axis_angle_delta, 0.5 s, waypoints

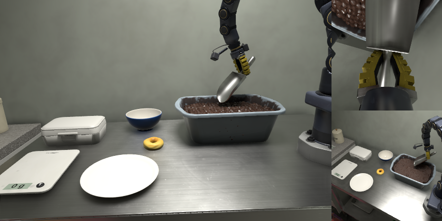R 172 -273 224, -37 6 -93, 16 -98 -13, 10. Camera 481 594 330, 0 -96 -28, -100 1 -4

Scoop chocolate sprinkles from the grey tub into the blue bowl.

position: 2.9 0.8 -3.2; rotation: 0.23 -0.97 0.00 0.2; gripper: 0.2
